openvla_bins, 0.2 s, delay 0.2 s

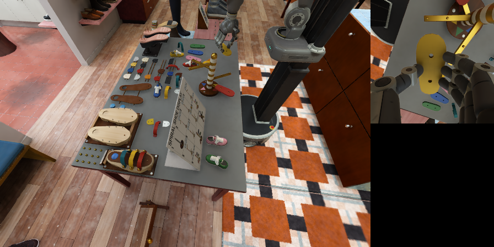R 274 -532 1061, 1 55 84, -95 26 -16, 35, tips 0 -30 175, 30 29 178, 0 28 178, -30 26 177. Base. Camera 858, -1 -55 -84

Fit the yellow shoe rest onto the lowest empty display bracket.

129 136 128 127 97 81 33 128 128 128 128 128 128 128 128 128 128 128 128 128 128 128
